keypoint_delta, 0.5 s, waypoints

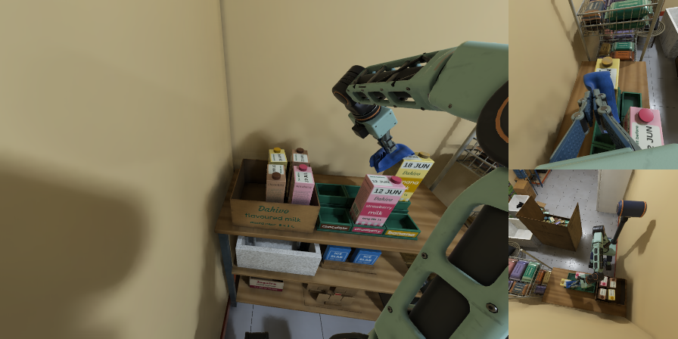R 431 279 518, 71 68 19, 26 0 -97, 3. Base. Head 4 35. Camera 553, 0 58 81, 100 0 0

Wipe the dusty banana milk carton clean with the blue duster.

R499584521512500448499500456
